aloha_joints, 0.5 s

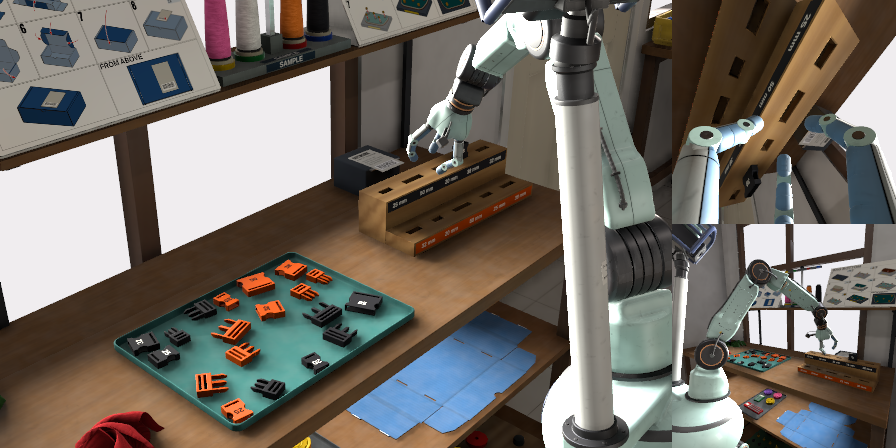R joints 31 18 96 32 35 -50, 526 -257 154, 45 -2 -89, 89 -5 45, 54, tips 0 -35 147, 31 17 146, -30 17 146. Torso joints 162. Base. Camera -492 1137 879, 61 -65 -46, -73 -68 -1
[0.549, 0.320, 1.681, 0.556, 0.619, -0.866, 0.38, 0.000, -0.035, 0.147, 0.031, 0.017, 0.146, -0.030, 0.017, 0.146, 0.162, 0.000, 0.000, 0.000]

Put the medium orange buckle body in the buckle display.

[0.229, 0.228, 1.834, 0.106, 0.512, -0.401, 0.38, 0.000, -0.036, 0.147, 0.031, 0.018, 0.147, -0.031, 0.018, 0.147, 0.162, 0.000, 0.000, 0.000]
